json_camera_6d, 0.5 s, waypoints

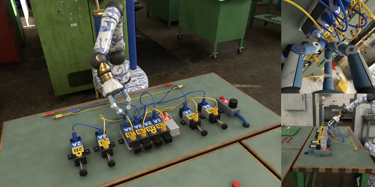R -71 79 987, 46 88 -13, 40 -33 -85, 8, tips 0 -17 146, 9 4 145, -9 5 145. Base. Camera 701, -3 -85 -53
{"arm": {"position": [-0.071, 0.079, 0.987], "rotation": [0.795, -0.338, 0.504, 0.400, -0.332, -0.854], "gripper": 0.008, "thumb": [0.000, -0.017, 0.146], "index": [0.009, 0.004, 0.145], "middle": [-0.009, 0.005, 0.145]}, "base": [0.000, 0.000, 0.000]}

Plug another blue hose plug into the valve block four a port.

{"arm": {"position": [-0.073, 0.080, 0.988], "rotation": [0.674, -0.442, 0.592, 0.381, -0.478, -0.791], "gripper": 0.000, "thumb": [0.000, -0.017, 0.146], "index": [0.001, 0.003, 0.141], "middle": [-0.001, 0.004, 0.141]}, "base": [0.000, 0.000, 0.000]}
